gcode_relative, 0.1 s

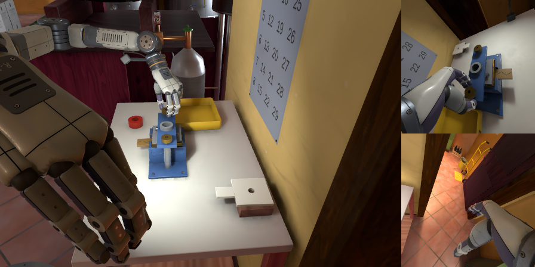R 623 -35 399, 0 0 -100, 100 0 0, 96, tips 15 -12 123, 21 106 124, 4 106 125, -13 107 122, -28 104 102. L 369 578 126, -1 0 -100, -89 46 1, 37, tips 15 -21 124, 24 -73 126, 6 -73 125, -10 -40 66, -21 -39 60. Base. Camera 785 -161 598, -30 77 -56, 92 38 3

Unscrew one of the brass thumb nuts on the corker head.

T2 G91 G1 X0.0 Y0.1 Z-0.5 A0.3 B0.1 C-11.6 S37.6
